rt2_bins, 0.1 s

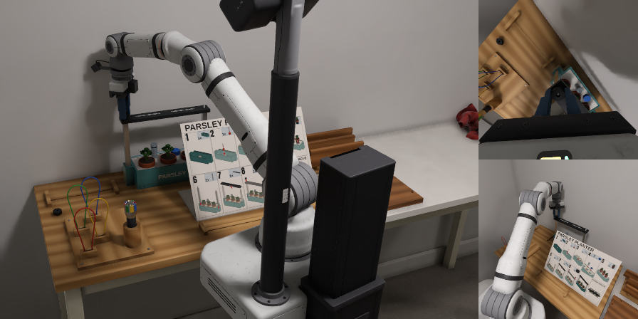R 734 148 257, 1 0 -100, 72 -70 1, 25. Base. Camera -875 784 984, 74 -50 -46, -55 -84 3

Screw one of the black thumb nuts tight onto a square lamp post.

0 128 128 128 128 128 85 212 128 128 128
